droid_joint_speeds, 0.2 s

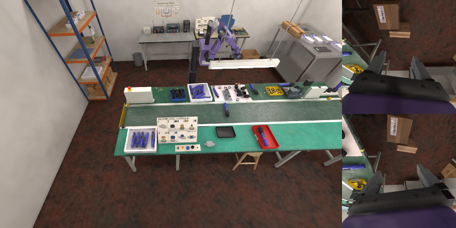R joints 163 -2 17 114 1 -34 16, 504 -118 253, 33 9 -94, -26 97 0, 94. L joints 154 19 31 114 -38 -45 51, 504 119 255, 33 -9 -94, 26 97 0, 70. Torso joints 724. Base. Camera -381 -2124 1481, -3 63 -77, 100 3 -2

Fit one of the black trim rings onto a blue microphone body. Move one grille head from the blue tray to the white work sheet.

[0.05, 0.00, 0.01, 0.05, 0.00, 0.02, 0.00, 0.00, 0.05, 0.00, 0.00, 0.05, -0.01, 0.01, 0.02, 0.26, 0.000, 0.030, -0.001, -0.22]
